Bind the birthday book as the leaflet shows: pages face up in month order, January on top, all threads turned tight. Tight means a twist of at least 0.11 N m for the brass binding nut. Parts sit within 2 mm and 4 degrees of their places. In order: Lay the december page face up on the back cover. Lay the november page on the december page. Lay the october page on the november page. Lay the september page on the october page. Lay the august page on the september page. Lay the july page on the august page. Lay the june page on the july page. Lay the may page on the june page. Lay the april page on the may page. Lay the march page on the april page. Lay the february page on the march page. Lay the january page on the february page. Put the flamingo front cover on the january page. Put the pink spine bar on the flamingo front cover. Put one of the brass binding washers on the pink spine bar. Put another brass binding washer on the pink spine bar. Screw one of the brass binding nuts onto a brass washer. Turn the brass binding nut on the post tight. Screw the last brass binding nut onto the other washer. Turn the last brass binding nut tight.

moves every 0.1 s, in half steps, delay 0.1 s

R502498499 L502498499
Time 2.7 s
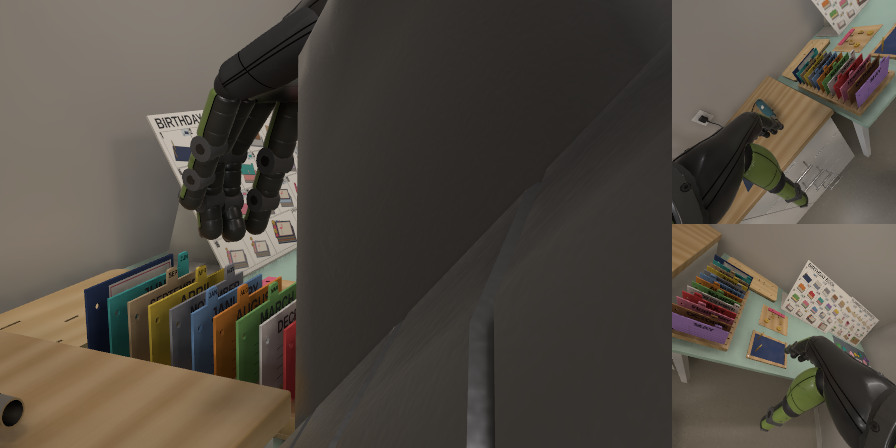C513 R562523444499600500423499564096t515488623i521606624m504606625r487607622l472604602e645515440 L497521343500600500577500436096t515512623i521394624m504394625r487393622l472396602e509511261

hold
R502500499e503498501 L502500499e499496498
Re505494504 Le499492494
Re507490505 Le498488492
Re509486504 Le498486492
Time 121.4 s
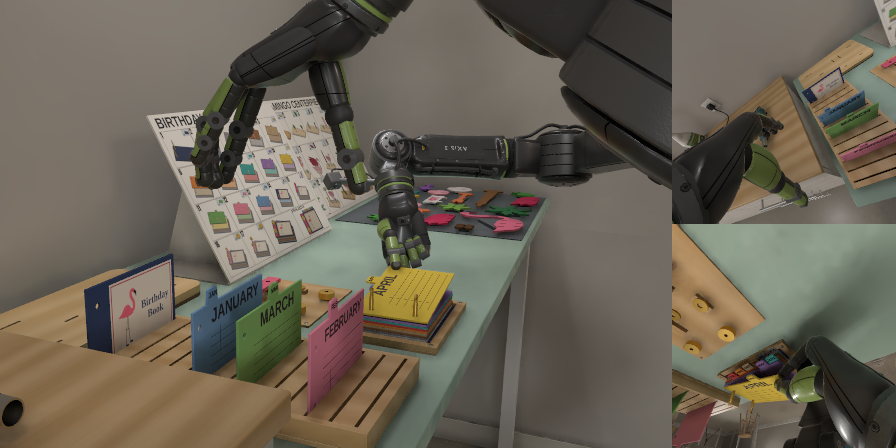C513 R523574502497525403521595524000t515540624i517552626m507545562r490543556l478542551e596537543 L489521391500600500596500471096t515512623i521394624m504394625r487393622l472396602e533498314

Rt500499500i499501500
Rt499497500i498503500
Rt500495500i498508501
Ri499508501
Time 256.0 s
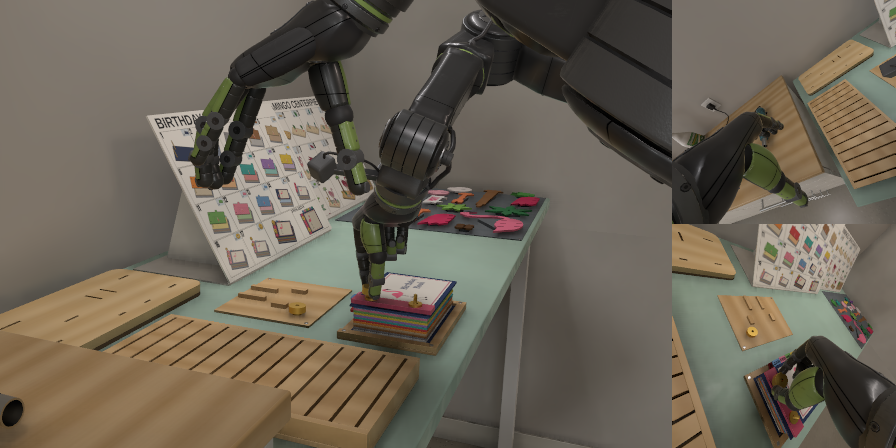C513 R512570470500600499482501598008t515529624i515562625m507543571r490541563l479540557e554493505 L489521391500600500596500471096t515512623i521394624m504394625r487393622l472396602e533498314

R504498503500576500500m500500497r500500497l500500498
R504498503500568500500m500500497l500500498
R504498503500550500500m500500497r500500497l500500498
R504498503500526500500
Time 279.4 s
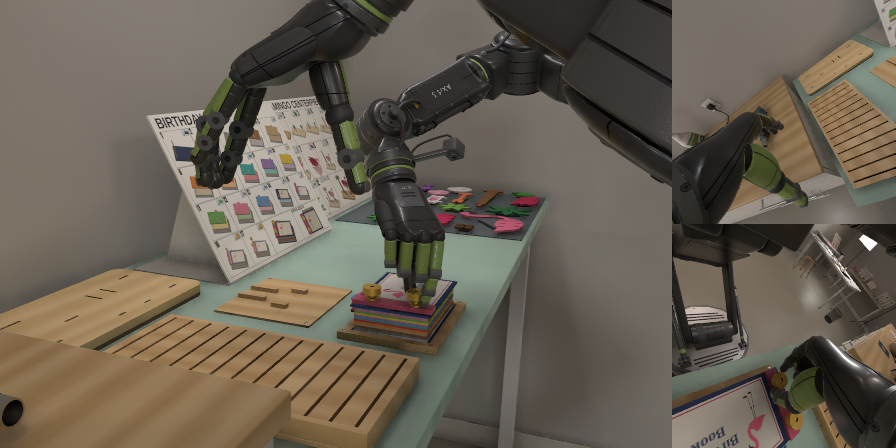C513 R526570464499600499540500408015t515526624i516568626m506544571r490541562l478540556e569499528 L489521391500600500596500471096t515512623i521394624m504394625r487393622l472396602e534498314

R503498501503384501500m500500502r500500502e438502422
R503498501501384502500r500500502
R503498501502382499500l501500501
R501498502502384499500r500499501
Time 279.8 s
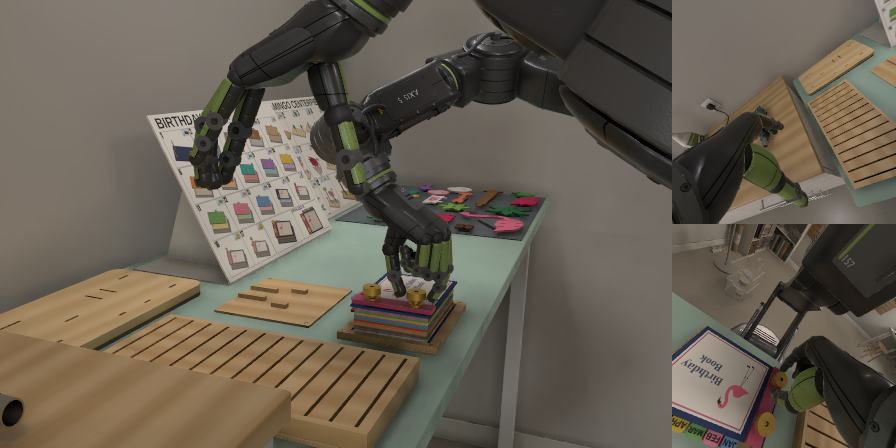C513 R526570464498600499592501460015t515525624i516568626m506543574r490541564l478540558e556501513 L489521391500600500596500471096t515512623i521394624m504394625r487393622l472396602e534498314

R501498502503384501500
R502498503501384502500l500499501e485478458
R502498503501384502500
R501498502501382502500
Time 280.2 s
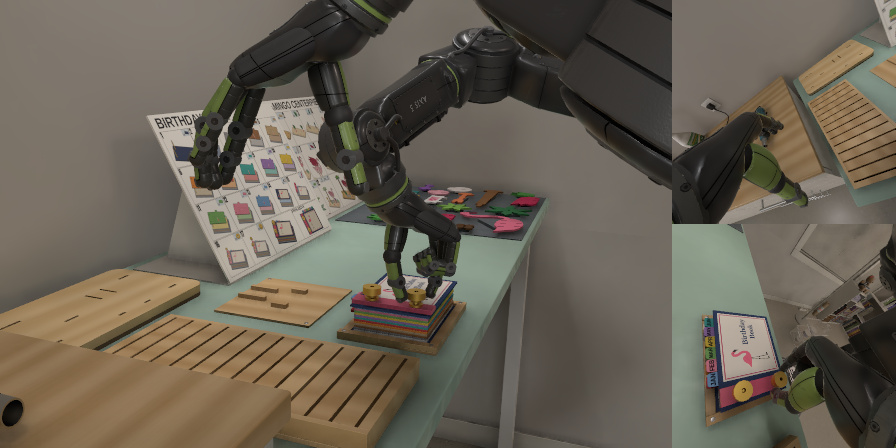C513 R526570464499600498584501554015t515525624i516568626m506543574r490540566l479539559e551499502 L489521391500600500596500471096t515512623i521394624m504394625r487393622l472396602e534498314

R503498501501384502500
R503498501501386502500
R500498500501386502500e519470517
R500498500501384502500
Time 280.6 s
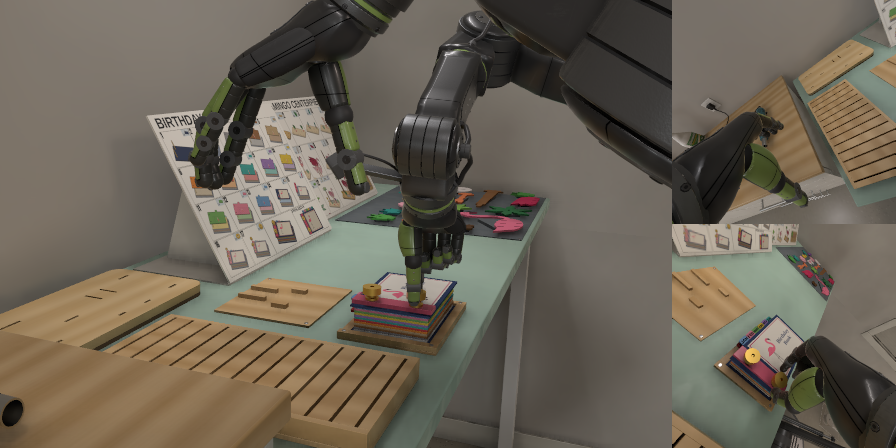C513 R526570464499600499523502597015t515525624i516568626m506543574r490540566l478539560e552494501 L489521391500600500596500471096t515512623i521394624m504394625r487393622l472396602e533498314

R503496501502384499500
R503496501500384500500
R503498501500384500500e558488578
R503500501501384502500
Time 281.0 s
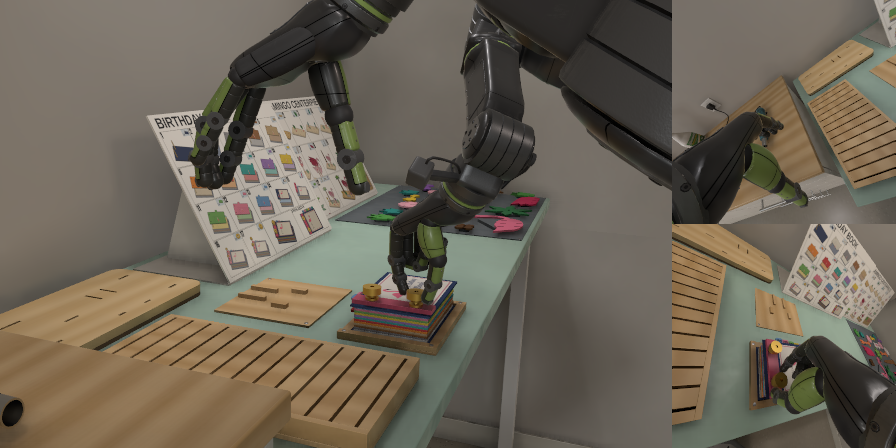C513 R526570464500600499432501573015t515525624i516568626m506543574r490540566l478539560e560488512 L489521391500600500596500471096t515512623i521394624m504394625r487393622l472396602e533498314

R503498501498390501500t500504500i500494500
R503498501498410501500e570502566
R501498502499438503500t500504500i500494499
R501498502498490501500t499500500i500497499
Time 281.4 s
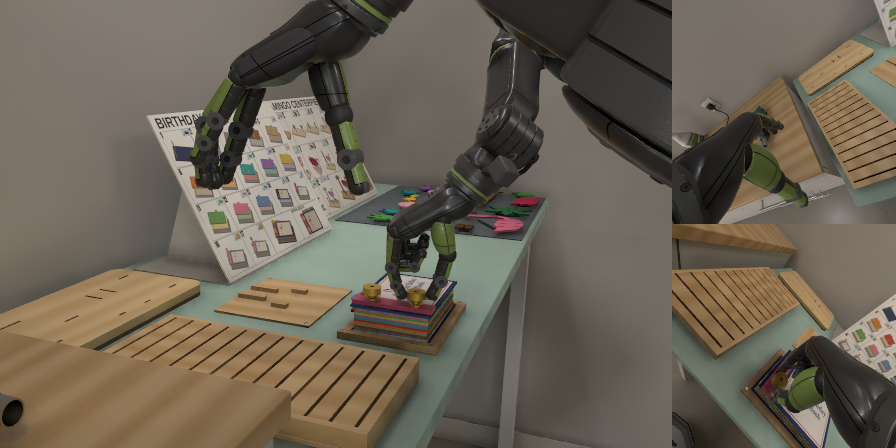C513 R526570464500600500400500502011t516528624i515565626m506543574r490540566l478539560e575488528 L489521391500600500596500471096t515512623i521394624m504394625r487393622l472396602e533498314

R501498502497538499500t500504499i501493498m500500499l501500499
R500500500499580498500t500508498i501489497m500500497r500500497l501501498
R500498500500606500500t501511497i501487496l501501497e423494420
R501498502500614500500m500500497r500500497
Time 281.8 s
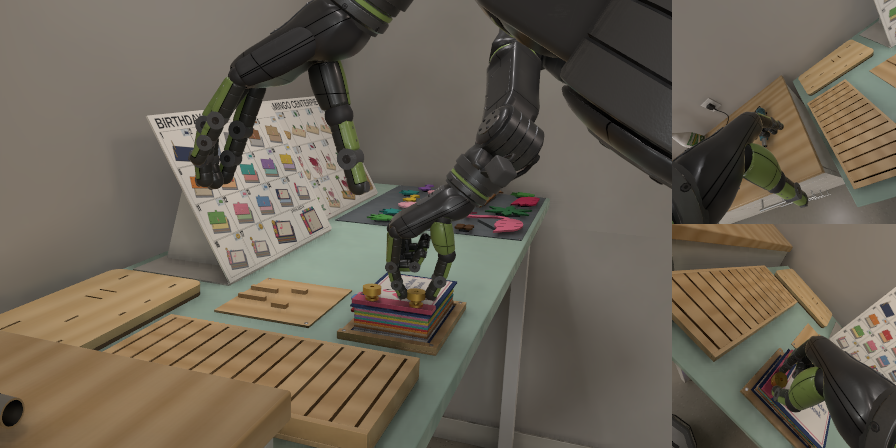C513 R526570464500600499402500522010t515529624i516563625m506544573r490540565l479539559e571489525 L489521391500600500596500471096t515512623i521394624m504394625r487393622l472396602e533498314

R503498501500618500500t502511497i502489497m500500497r500500497l501500498
R503498501502618499500m500500497l500500498e443512420
R503498501502616499500m500500497r500500497l500500498
R503498501500618500500
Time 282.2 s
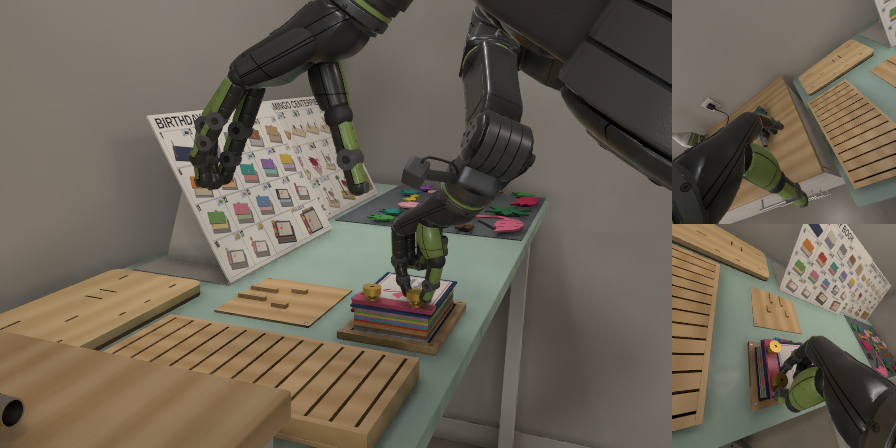C513 R526570464499600499444501583009t514529624i515563625m506544570r490540562l479540556e557490508 L489521391500600500596500471096t515512623i521394624m504394625r487393622l472396602e533498314

R504498503500618500500m500500497r500501497l500501498
R504498503499618498500
R503498501499616498500m500500497r500501497l500501498
R503498501500616500500e495524503
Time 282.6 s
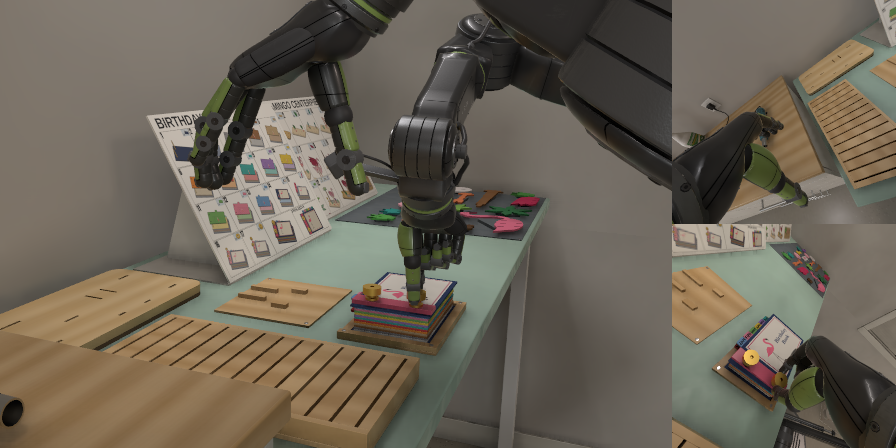C513 R526570464499600499528501596009t515529624i516563625m506544566r490541559l478540553e551496500 L489521391500600500596500471096t515512623i521394624m504394625r487393622l472396602e533498314

R503500501500616500500t502511497m500501498r500501498l500501498
R503500501498616501500
R503498501498614501500
R503498501498616501500m500500499r500502500e529504555
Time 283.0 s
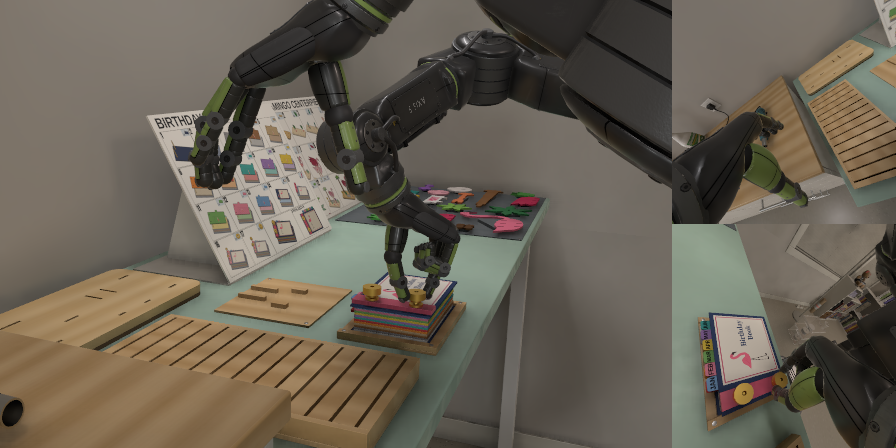C513 R526570464499600500595501530009t515529624i516563625m507545564r490542556l478542551e551501504 L489521391500600500596500471096t515512623i521394624m504394625r487393622l472396602e534498314

R503498501500616500500
R503498501500616500500
R503498501498616501500
R503498501498614501500
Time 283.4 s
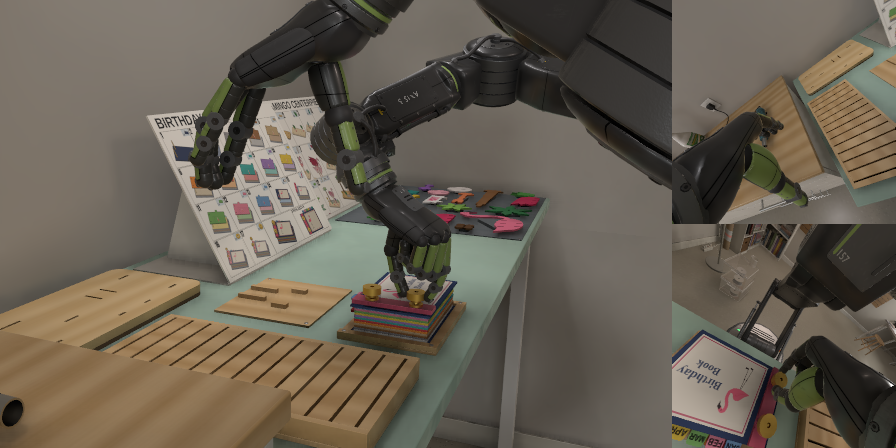C513 R526570464499600500584501445009t515529624i516563625m507545563r490543556l478542551e559502517 L489521391500600500596500471096t515512623i521394624m504394625r487393622l472396602e534498314

R503498501498610501500e568480563
R503498501498590501500
R503498501498562501500t502508498i501492498
R503498501501512502500t500503499i500497499
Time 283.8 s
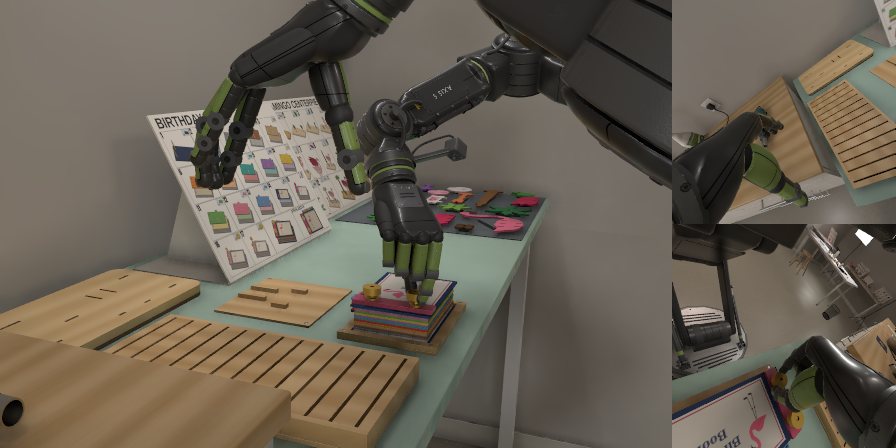C513 R526570464499600499520500402009t515529624i516563625m507545563r490543556l478542551e573498530 L489521391500600500596500471096t515512623i521394624m504394625r487393622l472396602e534498314

R503498501501462502500t500499500i500501500
R502500499500420500500t500497500i500503500
R503500501500396500500
R503498501500386500500t500498500
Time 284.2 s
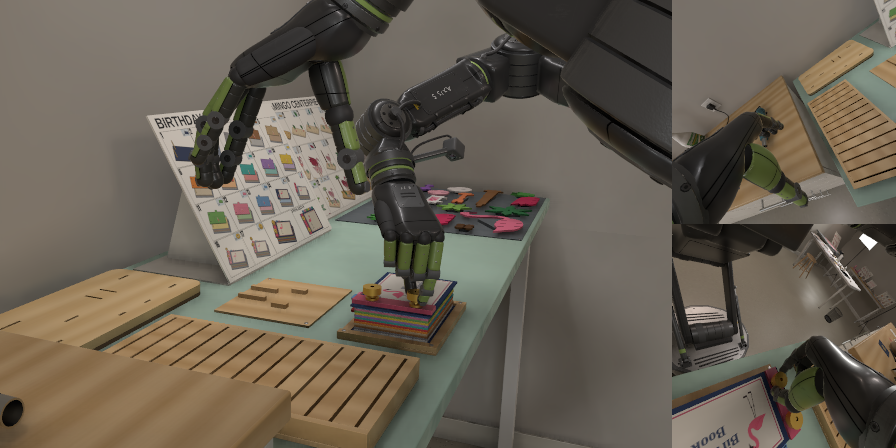C513 R526570464499600499539500408012t516528624i516565626m507545563r490543556l478542551e569500528 L489521391500600500596500471096t515512623i521394624m504394625r487393622l472396602e533498314

R503498501501384502500e435504422
R503498501503382501500t500501500i500502500m500500502r500499501l500499501
R501498502503382501500t500500501m500499506r500500503
R501498502503382501500r500499504l501498505
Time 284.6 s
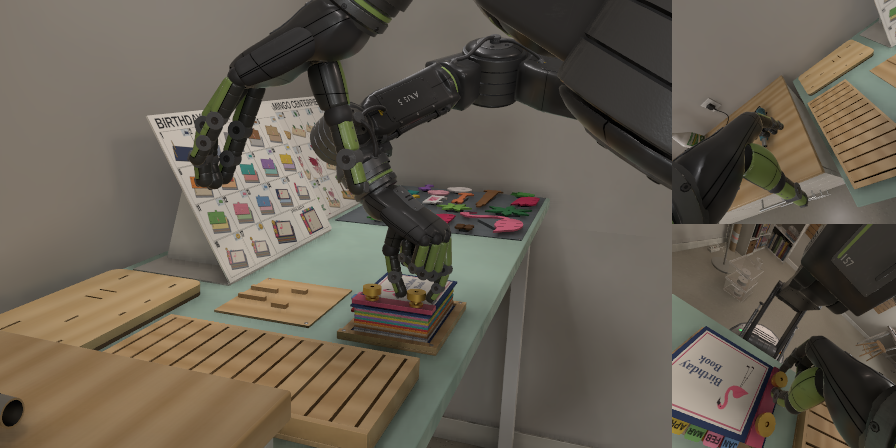C513 R526570464499600499595501469014t515526624i516567626m507545563r490543556l478541551e556502513 L489521391500600500596500471096t515512623i521394624m504394625r487393622l472396602e534498314

R502498503503382501500m500500506r500499503l501499504
R502498503503382501500m500500502r500498506l501498504
R501498502503382501500m500500502l501499503e493476472
R501496502501382502500m500500502r500498503
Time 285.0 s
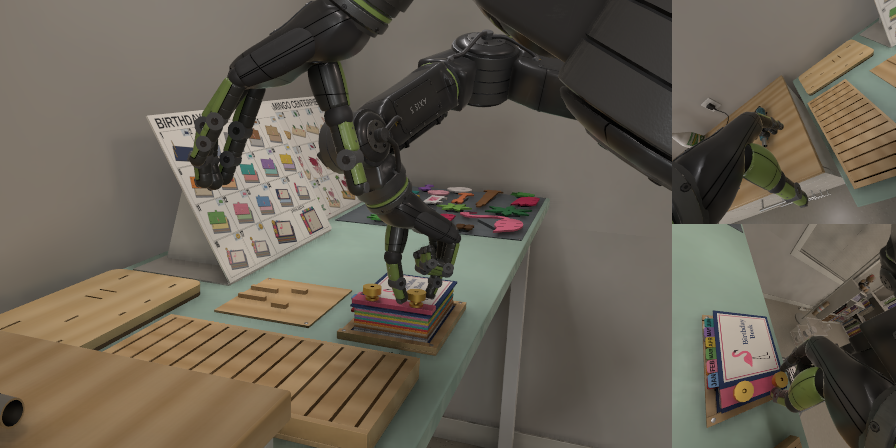C513 R526570464499600499584501553015t515526625i516568626m507544570r490542561l479539556e551501502 L489521391500600500596500471096t515512623i521394624m504394625r487393622l472396602e534498314

R503496501501384502500r500500502l500500502
R503498501502384499500m500500502r500500502e512470509
R501498502502384499500m500500502l500500501
R501498502501386502500l500500501
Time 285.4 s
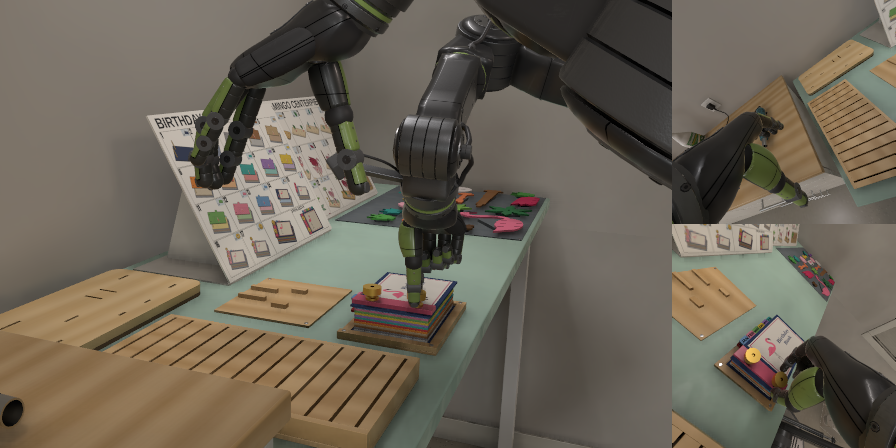C513 R526570464499600499512501599015t515526625i516568626m507544572r490541565l479539558e552494502 L489521391500600500596500471096t515512623i521394624m504394625r487393622l472396602e533498314

R502498499501386502500m500500502
R502498499500386500500e546478561
R503498501500384500500
R503498501500384500500
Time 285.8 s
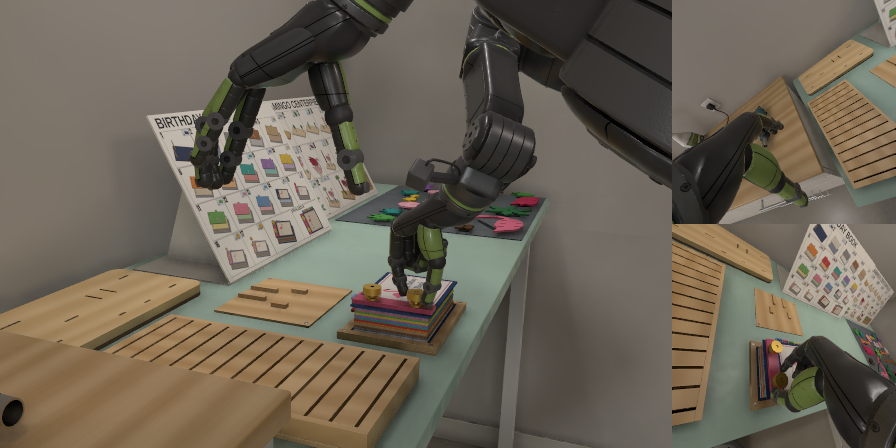C513 R526570464500600499432500573015t515526625i516568626m507543574r490541566l479539559e560489512 L489521391500600500596500471096t515512623i521394624m504394625r487393622l472396602e533498314

R503498501500388500500t500507500i500494500e578500585
R501498502498408501500
R501496502499434503500t500507500i500494500
R499498503498466501500t499505499i500496499
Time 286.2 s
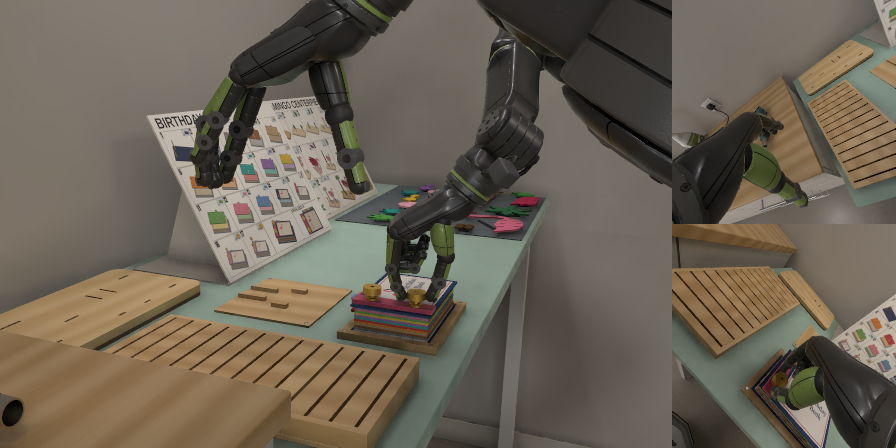C513 R526570463500600500400500502011t516529625i516565626m507543574r490541566l479539559e575489528 L489521391500600500596500471096t515512623i521394624m504394625r487393622l472396602e534498314

R499498503498490501500t499508497i501492497m500500498r500500498l500501499
Rt499513496i502488496m500500497r500500497l501500497
Rt499514495i502488496m500500497l501501497
Rm500500497r500500497
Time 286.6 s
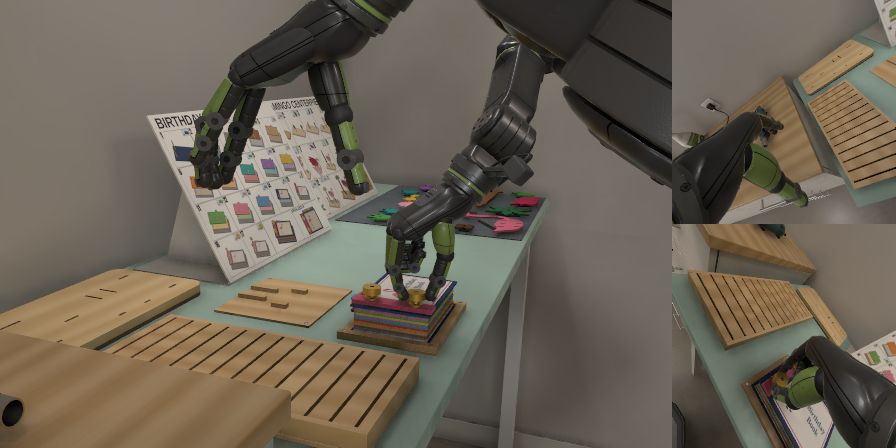C513 R526570464499600500401499486009t516530625i516563625m507544572r490541564l479539557e578490531 L489521391500600500596500471096t515512623i521394624m504394625r487393622l472396602e533498314

Rt499513496m500500497r500500497l501501498
Rm500500497l500500498
R499496503m500500497r500500497l500500498
hold
Rm500500497r499500497l500501498
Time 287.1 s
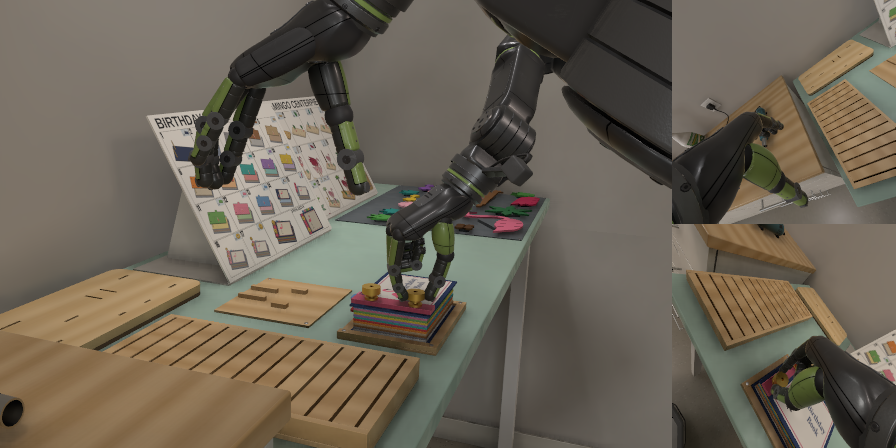C513 R526570464499600500401499486009t517530625i516563625m507544568r491540561l479540554e578490532 L489521391500600500596500471096t515512623i521394624m504394625r487393622l472396602e533498314

hold
Rm500500497r500501498l500501498
R501498502500512500500
R501498502500536500500
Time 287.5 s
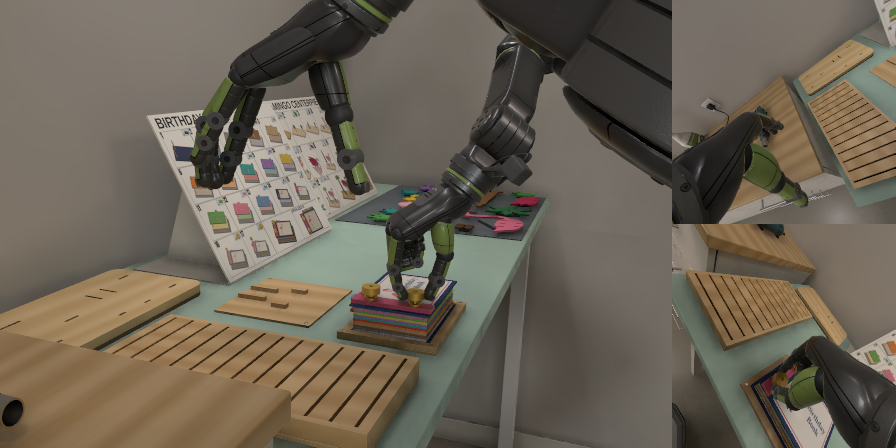C513 R526570464499600500401499486009t517530625i516563625m507544565r490541558l478541552e578490532 L489521391500600500596500471096t515512623i521394624m504394625r487393622l472396602e533498314

R501498502499566498500t498513497m500501498r500501499l500501499e452492456
R501498502499594498500
R501496502500610500500
R501496502500614500500t501513496i501490497r499501499e430506416
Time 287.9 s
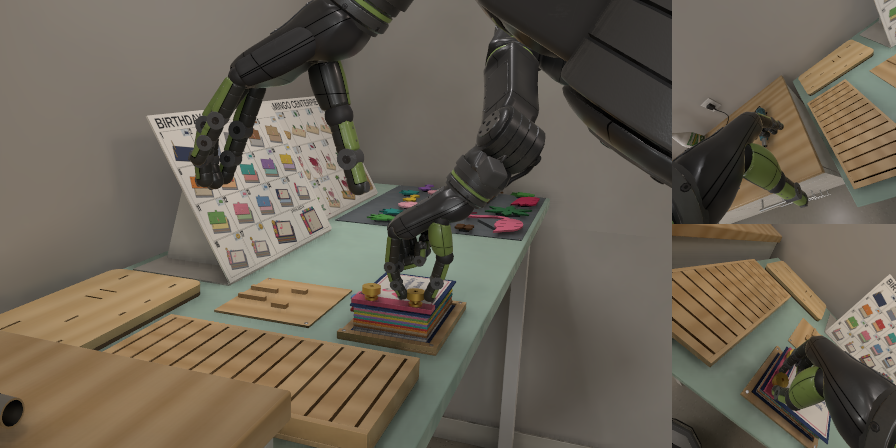C513 R526570464500600499402500522009t515529625i516563625m507544563r490542557l478542551e569489523 L489521391500600500596500471096t515512623i521394624m504394625r487393622l472396602e533498314

R504498503502618499500t503514496i501489497
R505498504502618499500
R505496504502616499500e463520443
R505498504500614500500t502513496
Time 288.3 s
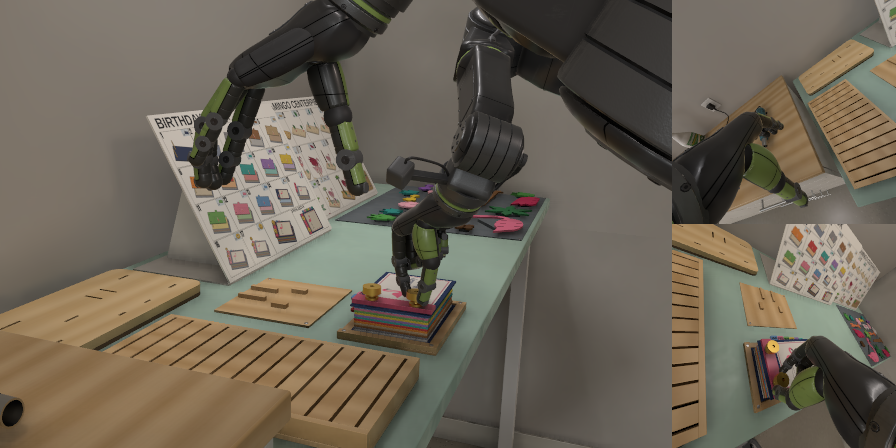C513 R525570464500600499454501589009t514530625i516563625m507545562r490543556l478542551e555492507 L489521391500600500596500471096t515512623i521394624m504394625r487393622l472396602e533498314

R505498502500616500500e480514465
R505498502500614500500e487504473
R505498502500616500500
R504498500499616498500
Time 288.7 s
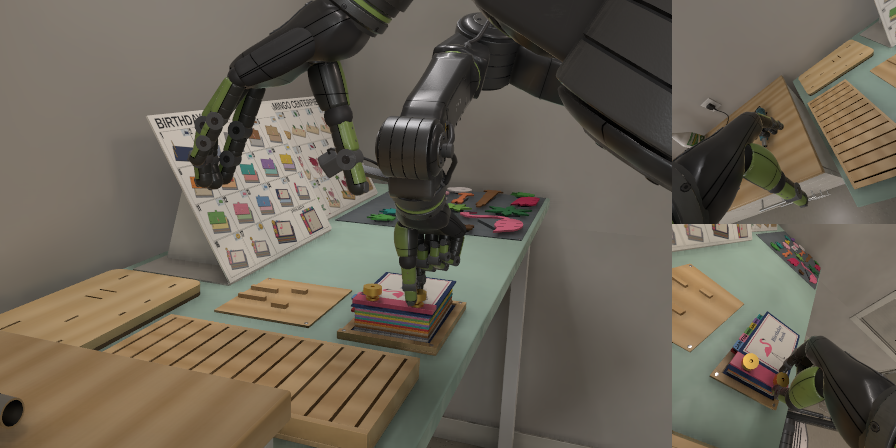C513 R526570464499600500548501588009t515530624i516563625m507545562r490543556l478542551e551495499 L489521391500600500596500471096t515512623i521394624m504394625r487393622l472396602e533498314

R504498500497616499500e504522523
R503498498498616501500
R503498498498616501500t501510497i501490497
R503498498498614501500t501507498i500493498m500500501
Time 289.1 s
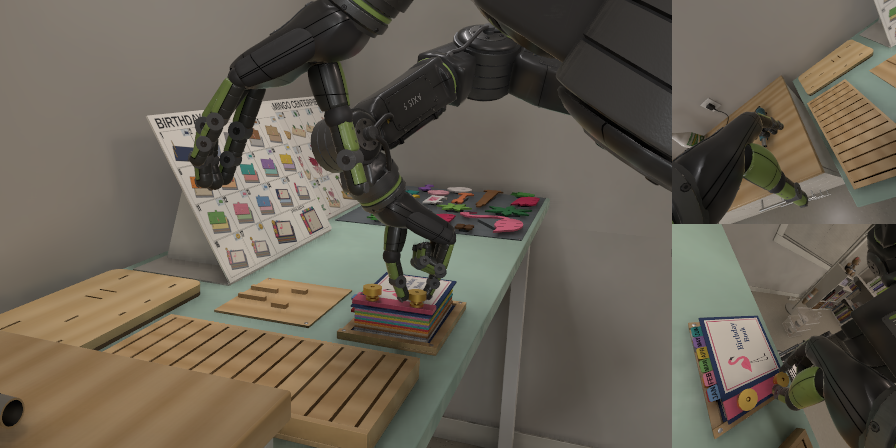C513 R526570464499600500598501519008t515531624i516564625m507545562r490543556l478542551e552499504 L489521391500600500596500471096t515512623i521394624m504394625r487393622l472396602e533498314

R503498498498614501500t500506499i500495499m500500502r500500501l501499501
R502498499498616501500i500494499m500500503r500499502l501499502
R502498499498616501500
R501498497498616501500m499500502r500500502l500500502
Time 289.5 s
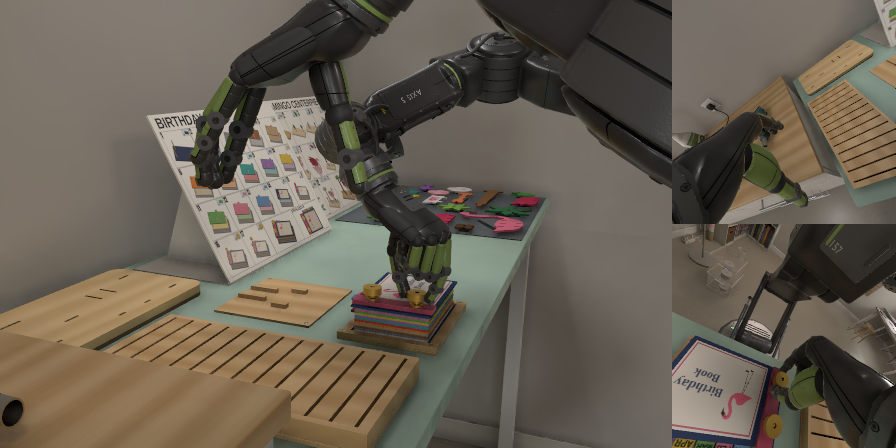C513 R526570464499600500578501437010t516530625i515565626m507545564r490542557l478541552e561500519 L489521391500600500596500471096t515512623i521394624m504394625r487393622l472396602e534498314

R499498498498602501500
R497498499498580501500
R497498499498538501500t499504499i500497499
R498498501498486501500t500499500i500499500m501500500r500500499l500500499
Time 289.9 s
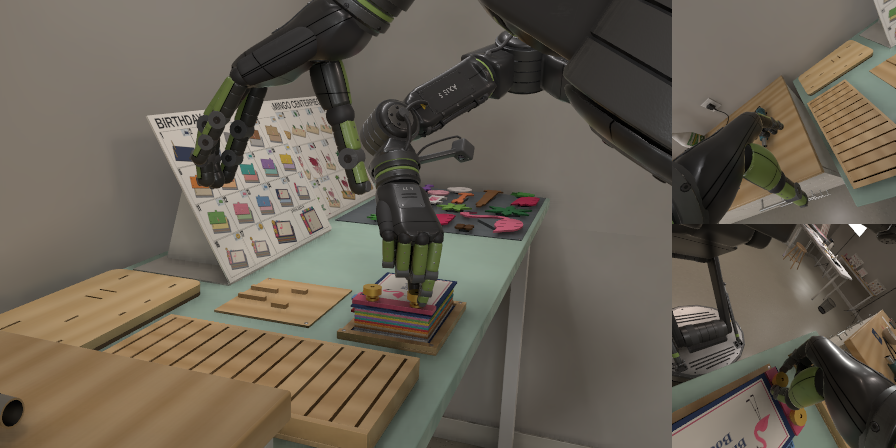C513 R526570464499600500520500402010t516529625i515564626m506544566r490542559l478541553e574497531 L490521391500600500596500471096t515512623i521394624m504394625r487393622l472396602e534498314

R498498501501440502500t500498500i500502500
R500498500501404502500t500496500i500504500
R500500500500386500500t500495500i500504500e429516432
R503500501502384499500
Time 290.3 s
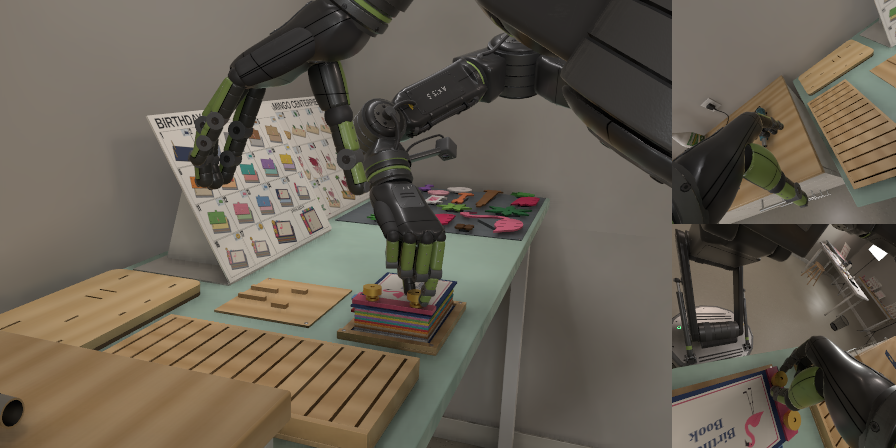C513 R526570464498600500539500408012t516528625i515566626m507545566r490542558l478541553e568500526 L489521391500600500596500472096t515512623i521394624m504394625r487393622l472396602e533498314

R504498500502382499500t500498500i500501500r500499501l501500501
R504498500502380499500t499501500i500499500m499499504r500498503l501499504
R501498502500382500500i500499499m499500506r500498504l500499503
R501498502500382500500t499502499m499499506r500498503l500500503e470488439
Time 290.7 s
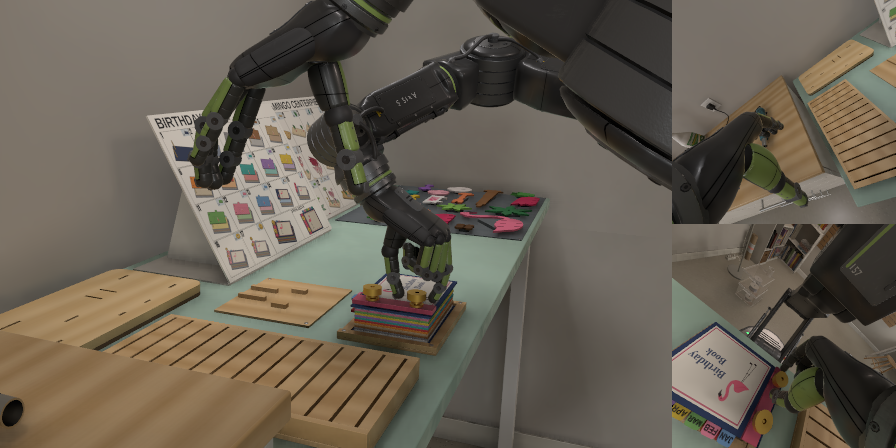C513 R526570464499600499598501480018t516524625i515569626m507544567r490541559l478541554e555502511 L489521391500600500596500471096t515512623i521394624m504394625r487393622l472396602e534498314

R502498503503382501500m500500504r500500502l500500502
R501496502503382501500i500499500r500500502
R503496501502382499500m500500502r500500502l500500502
R503498501503382501500r500500502
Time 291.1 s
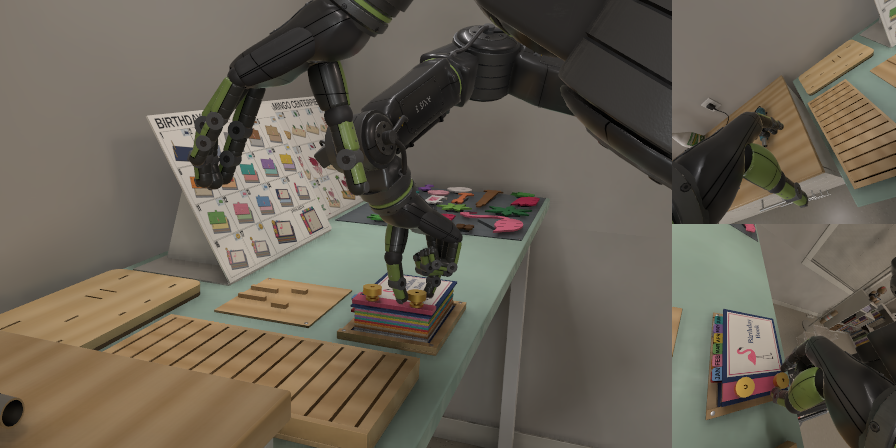C513 R526570464499600498578502562015t515526624i515569625m506543573r490540563l478540557e551499501 L489521391500600500596500471096t515512623i521394624m504394625r487393622l472396602e534498314

R503498501503384501500l500500501e509470500
R500498500501384502500r500501502l501499501
R500498500500386500500
R503498501500386500500
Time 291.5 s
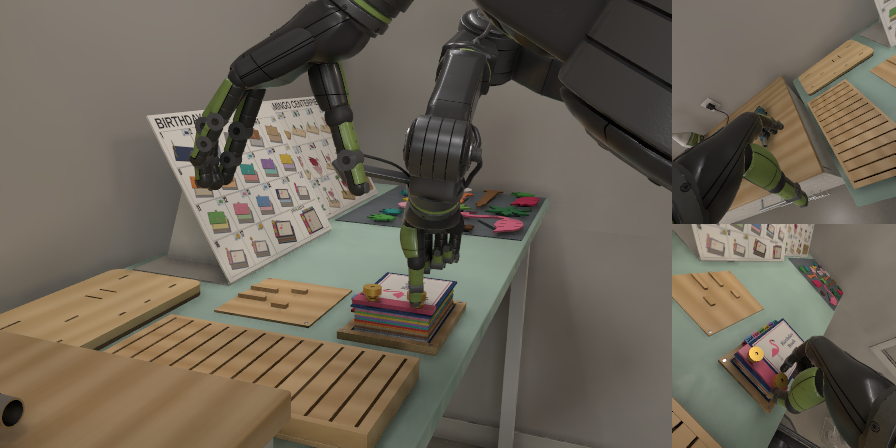C513 R526570464499600499500501600014t515526624i515568625m506543574r490540565l478540559e553493502 L489521391500600500596500471096t515512623i521394624m504394625r487393622l472396602e533498314

R503498501501384502500e540474555
R503498501501384502500
R503496501500386500500
R503498501500386500500
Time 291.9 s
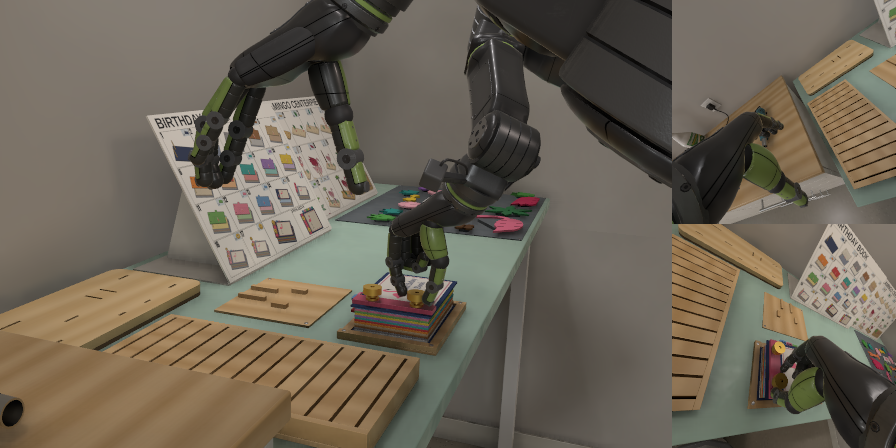C513 R526570464500600499424500565015t515526624i515568625m506543574r490540566l479539559e561488514 L489521391500600500596500471096t515512623i521394624m504394625r487393622l472396602e533498314

R501498502501398502500t500499500i500495500e574506578
R501498502499420503500
R501498502498462501500i500495500
R499498503498516501500i500499500
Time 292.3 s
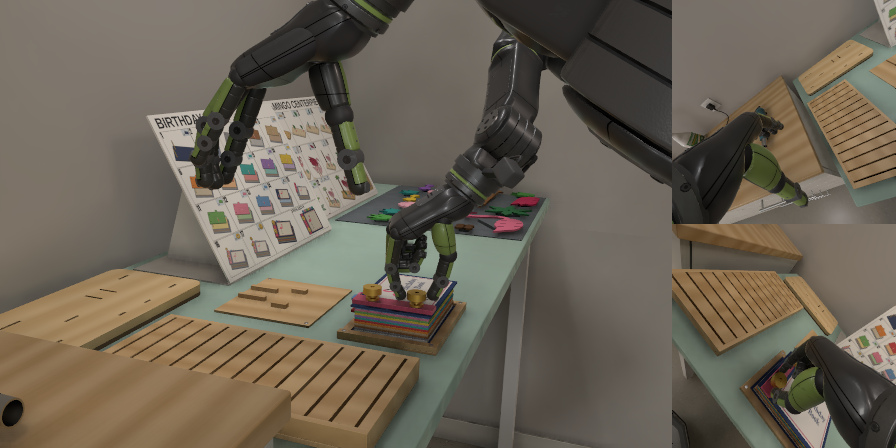C513 R526570464499600500400499495014t515525624i515565626m506543574r490540566l479539559e576489529 L489521391500600500596500471096t515512623i521394624m504394625r487393622l472396602e533498314

R500498500499562498500t500505499i500495498m500500499r500500499l500500499e456492458
R502498499499594498500t501509498i501491497m500500497r500500497l500500497
R500498500500612500500t501511498i502489497
R501498502500618500500m500500497r500500497e428506412
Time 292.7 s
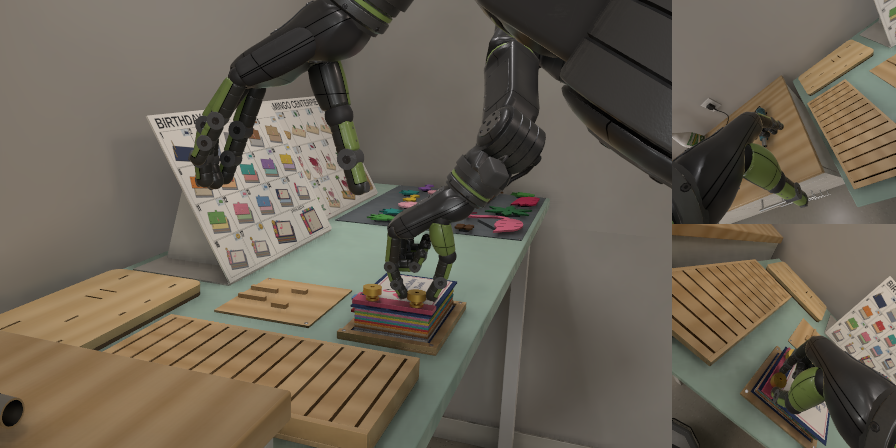C513 R526570464500600499405500531010t515527624i515562625m506543573r490540565l479539558e569488523 L489521391500600500596500471096t515512623i521394624m504394625r487393622l472396602e533498314

R501498502500618500500t502510498m500500497r500500497l501501498
R503498501500618500500t503511498m500500497l501501498
R503500501500618500500m500500497r500500497l501501498
R501500502502618499500i501491497m500500497r500500497l500500498e469524453
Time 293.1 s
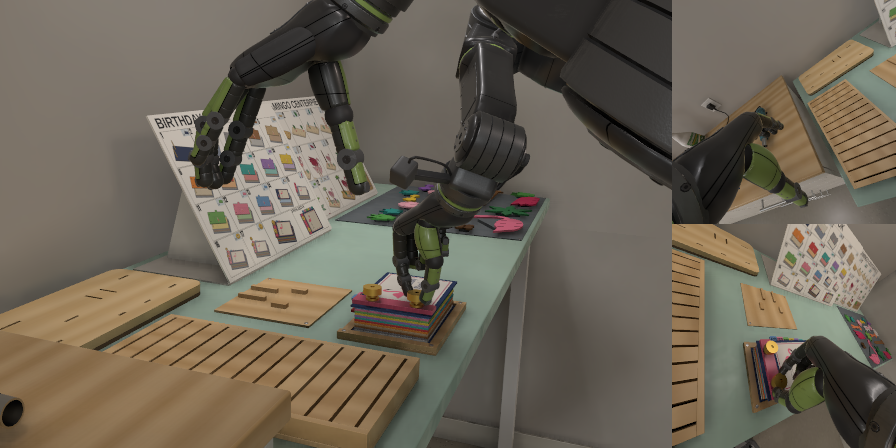C513 R526570464499600499463501593009t513528624i516561625m506543569r490540561l479540555e556491507 L489521391500600500596500471096t515512623i521394624m504394625r487393622l472396602e533498314

R501498502501618497500
R501500502500618500500t505510497m500500497r500501497l500500498
R501500502498618501500
R501500502500618500500
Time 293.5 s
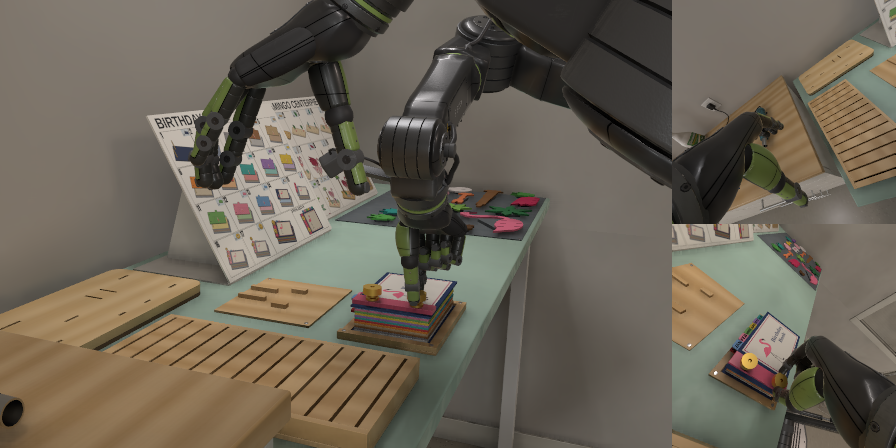C513 R526570464499600499547501588009t513529624i516562625m506543566r490540558l479540553e551497500 L489521390500600500596500471096t515512623i521394624m504394625r487393622l472396602e533498314

R501500502499620498500t505509498m500501498r500501499l500501499
R501498502497618499500e513514536
R501498502498618501500
R501500502500620500500i501490497m500501500r499501499
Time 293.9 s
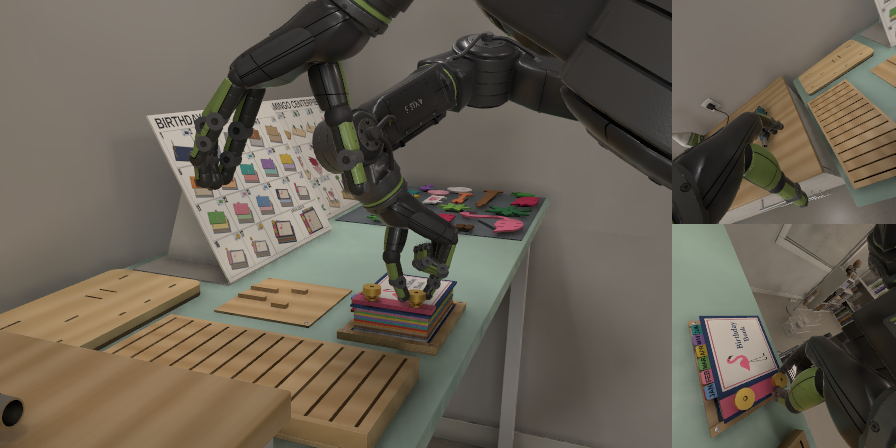C513 R526570464499600500595501531009t515529623i516562625m506544563r490542557l478541552e552502505 L489521391500600500596500471096t515512623i521394624m504394625r487393622l472396602e533498314

R501500502498620501500
R501498502498618501500
R501498502498618501500e563488575
R501500502497618499500
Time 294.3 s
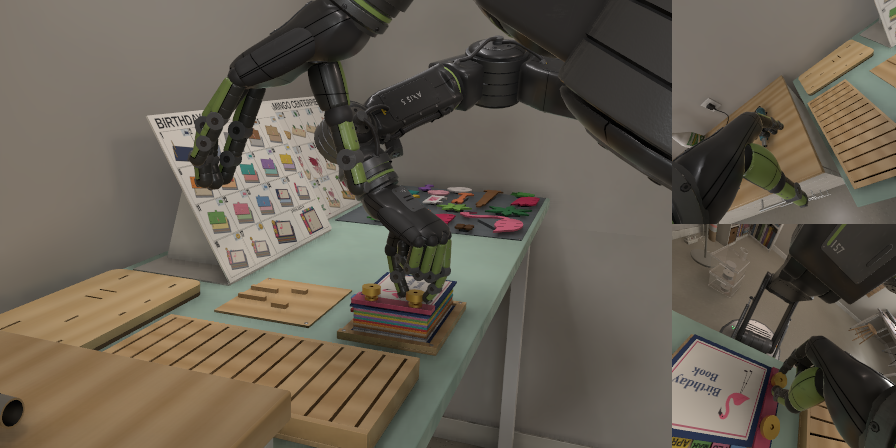C513 R526570464498600500579501438010t515528624i516562625m507545563r490542556l478542551e561502519 L489521391500600500596500471096t515512623i521394624m504394625r487393622l472396602e533498314

R501498502497606499500
R502498503497582499500
R502498503498554501500
R503498501498526501500
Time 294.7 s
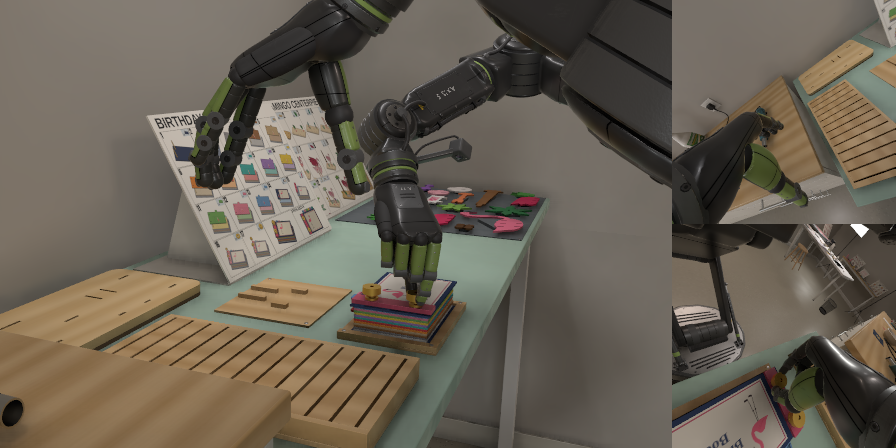C513 R526570464499600500516500401010t515529624i516562625m507545563r490542556l478542551e574498531 L489521391500600500596500471096t515512623i521394624m504394625r487393622l472396602e534498314

hold
hold
hold
Rt501505499i500495499
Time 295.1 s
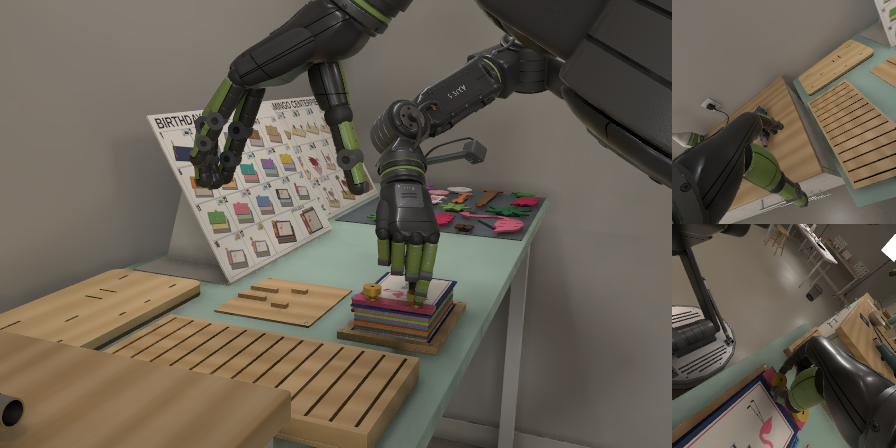C513 R526570464499600499505500400010t516528624i516562625m507545563r490542556l478542551e576497533 L489521391500600500596500471096t515512623i521394624m504394625r487393622l472396602e534498314

Rt499500500i500499500
Rt500498500i500502500
hold
Rt501499500
hold
R501498502500488500500
R501498502500468500500t500501500
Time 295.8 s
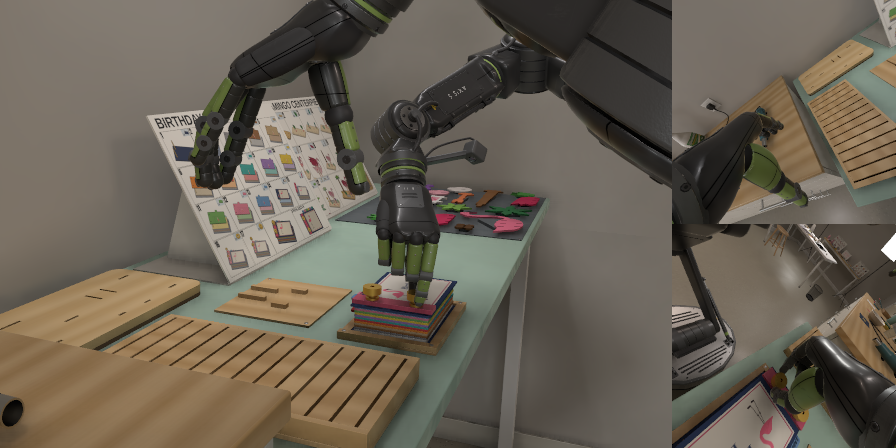C513 R526570464499600499506499400014t516526624i516564625m507545563r490542556l478542551e576497533 L489521391500600500596500471096t515512623i521394624m504394625r487393622l472396602e534498314

R503500501500440500500
R502500499500412500500
R502498499501396502500e431514435
R501498502501392502500
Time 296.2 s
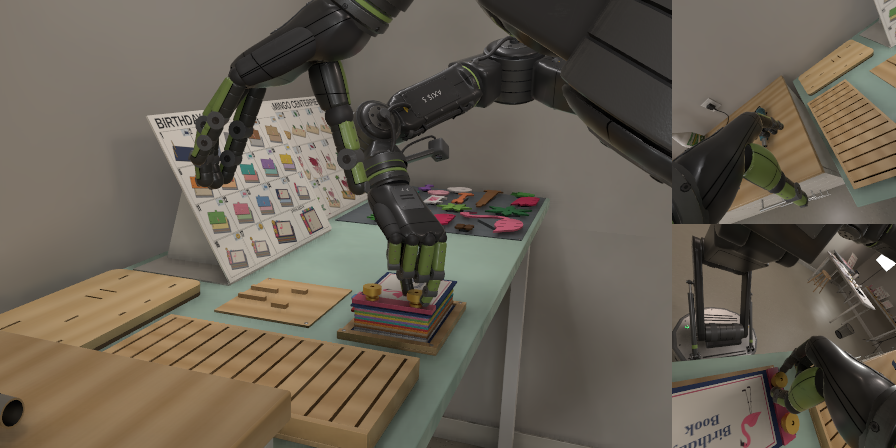C513 R526570464499600499554500416013t516527624i515565625m507545563r490542556l478542551e568502527 L489521391500600500596500471096t515512623i521394624m504394625r487393622l472396602e534498314

R503498501502392499500
R503498501502392499500
R502498503501390502500
R502498503501392502500e468488440
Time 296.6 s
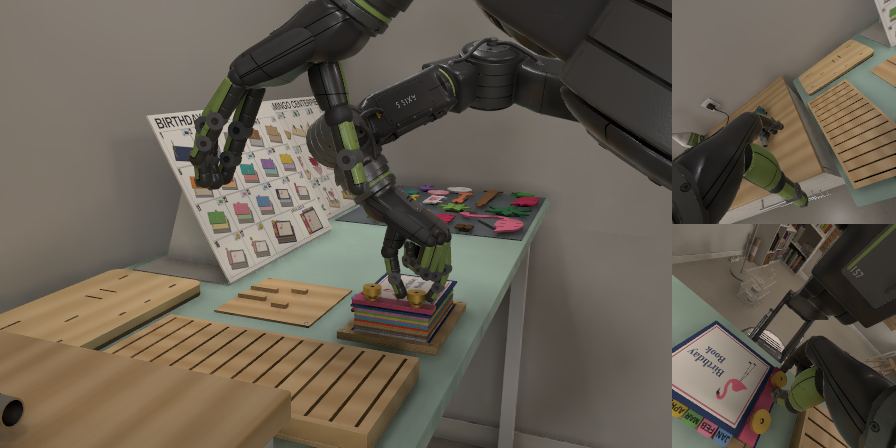C513 R526570464499600499598501482013t516527624i515565625m507545563r490542556l478542551e556503513 L489521391500600500596500471096t515512623i521394624m504394625r487393622l472396602e534498314

R501498502503392501500
R501498502503392501500i501498499
R501498502500392500500
R501498502500392500500
